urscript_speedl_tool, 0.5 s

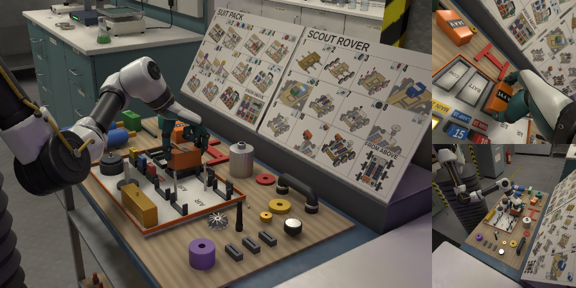R -79 487 1017, 2 99 -16, 84 7 53, 69, tips 15 5 124, 24 89 126, 6 89 125, -10 43 56, -22 42 51. Base. Camera 535, 0 42 91, 100 0 0

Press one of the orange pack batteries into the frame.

speedl(in_tool([-0.012, -0.008, 0.021, -0.16, 0.26, 0.01]), a=5)
rq_move(112)
set_thumb([0.003, 0.001, 0.000])
set_index([0.000, 0.000, 0.000])
set_middle([0.000, 0.000, 0.000])
set_ring([0.000, 0.000, 0.000])
set_little([0.000, 0.000, 0.000])
set_base([0.000, 0.000, 0.000])
